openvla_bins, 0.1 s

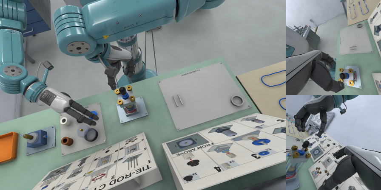R -188 58 512, 55 46 70, 67 27 -69, 96, tips 15 -12 123, 21 106 124, 4 106 125. L -69 -50 494, -6 64 77, -55 62 -56, 60, tips 15 -9 124, 24 -84 125, 6 -84 125. Base. Camera 669, -10 -43 -90

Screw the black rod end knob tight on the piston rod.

128 128 128 128 128 128 255 128 128 128 128 128 128 128 128 128 132 124 127 131 122 107 159 128 128 128 128 128 128 128 128 128 128 128 128
